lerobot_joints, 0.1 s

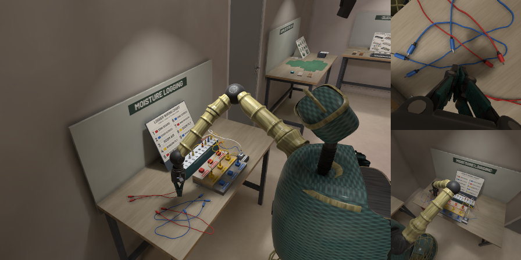R joints 117 34 39 105 -64 -47 120, 720 -164 89, -4 15 -99, 95 33 1, 2. Torso joints 733. Base. Camera 228 808 1166, 31 -80 -52, -94 -33 -5
{"j1.pos": 117.4, "j2.pos": 34.2, "j3.pos": 39.1, "j4.pos": 104.9, "j5.pos": -63.6, "j6.pos": -47.4, "j7.pos": 119.6, "grip.pos": 2, "t1.pos": 732.6, "forward.pos": 0.0, "left.pos": 0.0, "turn_left.pos": 0.0}

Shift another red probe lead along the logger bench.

{"j1.pos": 115.3, "j2.pos": 37.2, "j3.pos": 38.1, "j4.pos": 107.5, "j5.pos": -65.0, "j6.pos": -44.2, "j7.pos": 118.8, "grip.pos": 0, "t1.pos": 732.8, "forward.pos": 0.1, "left.pos": 0.0, "turn_left.pos": 0.0}
